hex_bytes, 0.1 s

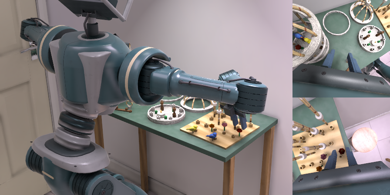R 317 802 1505, 26 94 22, 64 0 -77, 29. L -102 754 1849, 54 84 8, 15 0 -99, 40. Base. Camera 864, -2 41 91, 100 4 0

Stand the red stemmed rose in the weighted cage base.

7F47FC81F800800800BBA800800800800800800A21800800800
